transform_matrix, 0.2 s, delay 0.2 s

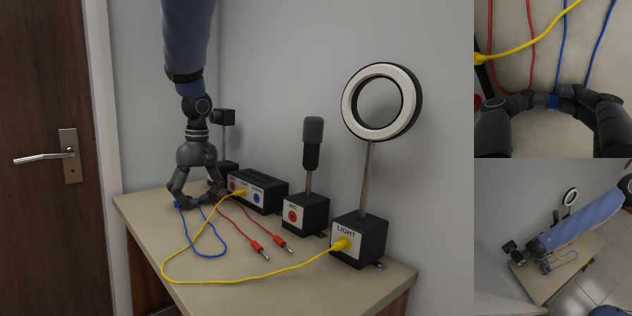R 786 178 5, 0 3 -100, -99 13 1, 10, tips 0 -17 159, 15 13 161, -15 18 160. Base. Camera 478 -466 304, 55 80 -23, 83 -56 2
matrix: -0.133 -0.991 -0.003 0.786 -0.991 0.133 0.026 0.178 -0.025 0.007 -1.000 0.005; gripper: 0.010; thumb: 0.000 -0.017 0.159; index: 0.015 0.013 0.161; middle: -0.015 0.018 0.160
base: 0.000 0.000 0.000

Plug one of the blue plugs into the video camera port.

matrix: -0.134 -0.991 0.007 0.787 -0.991 0.134 0.019 0.177 -0.020 -0.005 -1.000 0.001; gripper: 0.000; thumb: 0.000 -0.015 0.157; index: 0.015 0.009 0.159; middle: -0.015 0.015 0.159
